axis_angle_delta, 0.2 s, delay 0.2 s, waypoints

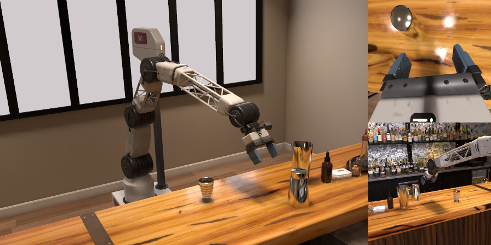R 1007 207 180, 59 13 -80, 21 -98 0, 94. Camera 2120 -664 719, -87 41 -27, 44 90 -5

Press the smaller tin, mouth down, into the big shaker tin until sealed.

position: 5.8 7.0 -1.2; rotation: 0.13 -0.28 0.95 2.3
